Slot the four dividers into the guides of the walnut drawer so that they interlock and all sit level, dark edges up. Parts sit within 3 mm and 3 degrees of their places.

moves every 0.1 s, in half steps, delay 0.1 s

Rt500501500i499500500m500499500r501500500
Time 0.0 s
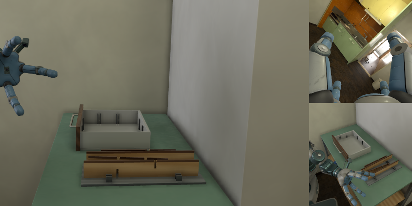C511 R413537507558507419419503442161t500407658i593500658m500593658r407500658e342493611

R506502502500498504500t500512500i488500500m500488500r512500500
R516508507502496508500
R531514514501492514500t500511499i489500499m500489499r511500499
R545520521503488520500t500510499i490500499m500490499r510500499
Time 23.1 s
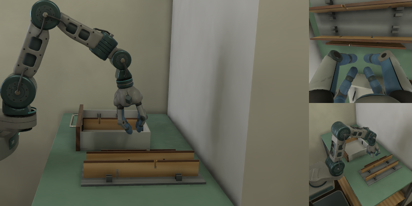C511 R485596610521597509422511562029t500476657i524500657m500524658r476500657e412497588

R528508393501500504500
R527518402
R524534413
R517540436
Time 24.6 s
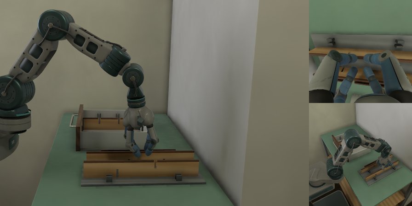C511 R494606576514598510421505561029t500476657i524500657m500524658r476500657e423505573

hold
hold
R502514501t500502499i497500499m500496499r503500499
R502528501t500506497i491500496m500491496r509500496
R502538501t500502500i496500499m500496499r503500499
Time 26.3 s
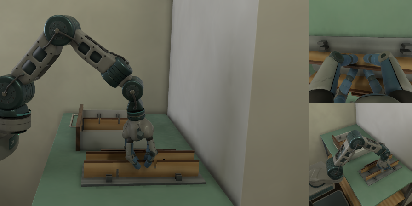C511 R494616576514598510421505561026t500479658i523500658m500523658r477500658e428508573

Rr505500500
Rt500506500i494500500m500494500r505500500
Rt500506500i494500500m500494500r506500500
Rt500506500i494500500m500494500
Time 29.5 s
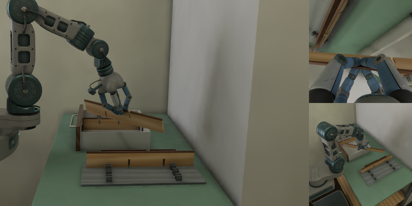C511 R470584635534591522489481597007t500488657i512500657m500514657r486500657e390493592

R465500583499534504500m499469479
R467500582493532510500m499469479
R470500581492532514500m498469479
R468500578491532516500m498469479
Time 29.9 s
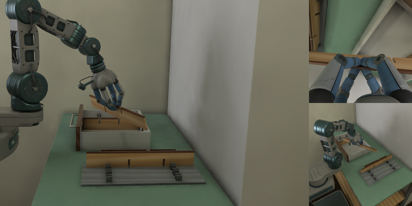C511 R462585653537592512514481597007t500488657i512500657m500514657r486500657e389493604

R469500576490530518500m498469479
R471500577493530517500m498469479
R471500575495530517500m498469479
R471500575494530519500m498469479
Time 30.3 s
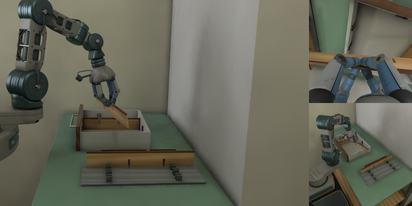C511 R455585670526596499539491592007t500488657i512500657m500514657r486500657e394494622

R471500577494528519500m498469479
R471500577497524518500t499520488m498469479
R473502571500516515500t499520488m498469479
R474502565498510512500t499520488m498469479
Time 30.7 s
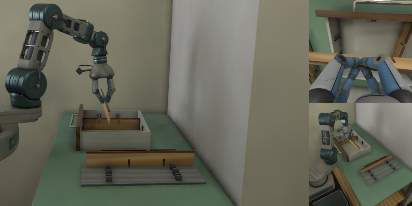C511 R448585687511599491558501582007t500488657i512500657m500514657r486500657e398499640

R477504556t499520488m498469479
R480506546501502502500t499520488m498469479
R486506531t499520488m498469479
R492506521t499520488m498469479
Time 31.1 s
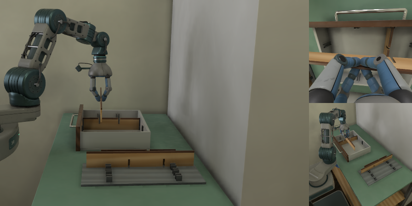C511 R443586699505599489562505578007t500488657i512500657m500514657r486500657e400503650

R497506510t499520488m498469479
Rt499520488m498469479
Rt499520488m498469479
Rt499520488m498469479
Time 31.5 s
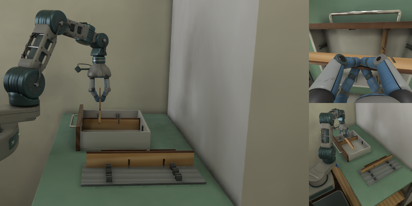C511 R442587702505599490562505579007t500488657i512500657m500514657r486500657e400503652

Rt499520488m498469479
Rt499520488m497469479
Rt499520488m497469479
Rt499520488m497469479
Rt499520488i471501480m497469479
Rt499520488i471501480m497469479
R499498498t499520488i471501480m497469479
Rt499520488i471501480m497469479r531501478
Rt499520488i471501480m497469479r531501478
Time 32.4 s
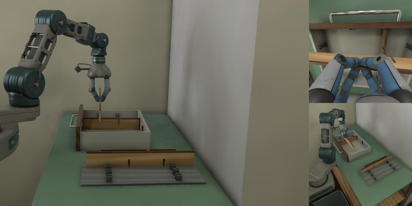C511 R442587702505599490562505579007t500488657i512500657m500514657r486500657e399503651

R500500500t499520488i471501480m497469479r531501478
R500504500t499520488i471501480m497469479r531501478
R498512501t499520488m497469479r531501478
R498520501499498498500t499520488m497469479r531501478
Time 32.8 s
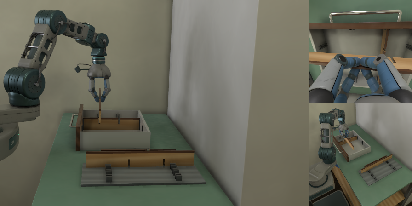C511 R442587702505599490562505579007t500488657i512500657m500514657r486500657e400503651

R500524500t499520488m497469479r531501478
R500526500t499520488i472501480m497469479r531501478
R501526498t499520488i472501480m497469479r531501478
R500524500t499520488i472501480m497469479r531501478
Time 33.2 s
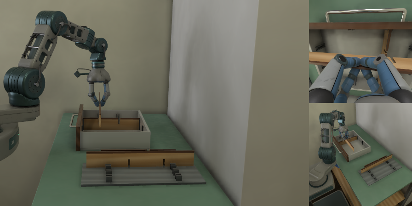C511 R442593702506599490561505579007t500488657i512500657m500514657r486500657e400504653

R500520500t499520488i472501480m497469479r531501478
R499516498t499520488i472501480m497469479r531501478
R501510496t499520488i472501480m497469479r531501478
R501508496498500501500t499519488i472501480m497469479r531501478
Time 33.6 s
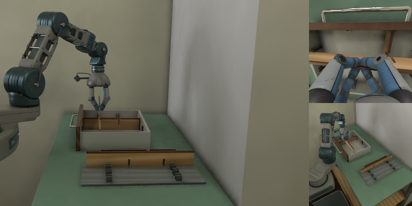C511 R442598702506599490561505579007t500488657i512500657m500514657r486500657e401505654

R500510500496500501500t499519488i472501480m497469479r531501478
R499512502496500499500t499519488i472501480m497469479r531501478
R499512502496500499500t499519488i472501480m497469479r531501478
R499512502496500499500t499519488i472501480m497469479r532501478
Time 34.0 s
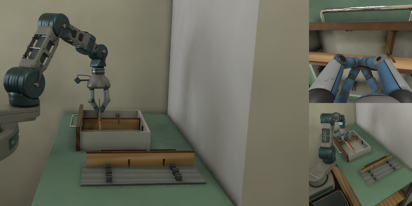C511 R442600702506599487561506579007t500488657i512500657m500514657r486500657e401506655

R499516502496500499500t499519488i472501480m497469479r532501478
R499518502t499519488i472501480m497469479r531501478
R499522502t499519488i472501480m497469479r532501478
R498524499t499519488i472501480m497469479r532501478
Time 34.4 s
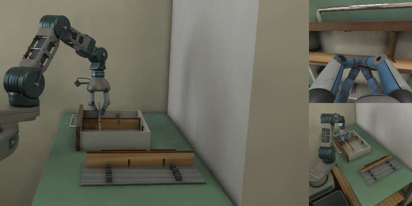C511 R442604702507599485561508579007t500488657i512500657m500514657r486500657e402508658

R498524499t499519489i472501480m497469479r532501478
R500522500t499519489i472501480m497469479r532501478
R500522500t499519488i472501480m497469479
R500524500t499519488i472501480m497469479r532501477
